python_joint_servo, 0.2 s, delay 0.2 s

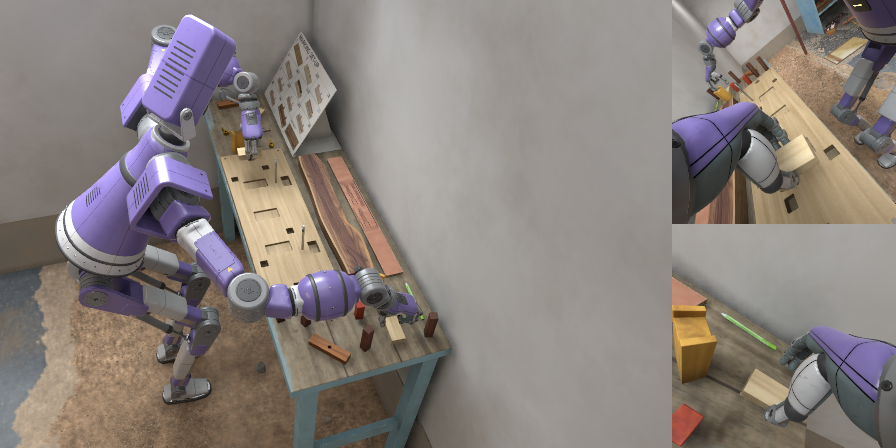R joints 85 70 -51 71 76 -53 1, 587 -510 839, 0 0 -100, 100 -6 0, 62, tips 15 8 124, 23 86 125, 6 85 125, -10 40 66. L joints -6 104 31 127 126 -56 -62, 354 214 903, 0 1 -100, 6 100 1, 34, tips 15 -22 124, 24 -71 125, 6 -71 125, -10 -42 56. Torso joints 343. Base. Camera 56 -1259 2107, 28 64 -72, 94 -33 7
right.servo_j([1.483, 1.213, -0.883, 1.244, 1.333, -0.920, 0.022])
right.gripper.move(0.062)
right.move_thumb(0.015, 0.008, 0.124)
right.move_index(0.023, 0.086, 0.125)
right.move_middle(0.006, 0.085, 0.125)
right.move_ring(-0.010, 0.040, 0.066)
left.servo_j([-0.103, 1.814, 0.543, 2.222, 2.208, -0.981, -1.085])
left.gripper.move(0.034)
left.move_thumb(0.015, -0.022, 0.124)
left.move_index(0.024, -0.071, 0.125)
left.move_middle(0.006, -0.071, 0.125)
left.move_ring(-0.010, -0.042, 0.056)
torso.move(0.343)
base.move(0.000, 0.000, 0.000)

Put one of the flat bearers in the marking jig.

right.servo_j([1.482, 1.215, -0.882, 1.246, 1.334, -0.919, 0.023])
right.move_index(0.023, 0.086, 0.126)
right.move_middle(0.006, 0.086, 0.125)
right.move_ring(-0.010, 0.040, 0.067)
left.servo_j([-0.337, 2.042, 0.547, 2.264, 2.149, -0.596, -0.982])
left.gripper.move(0.020)
left.move_thumb(0.017, -0.044, 0.119)
left.move_index(0.023, -0.059, 0.122)
left.move_middle(0.006, -0.061, 0.121)
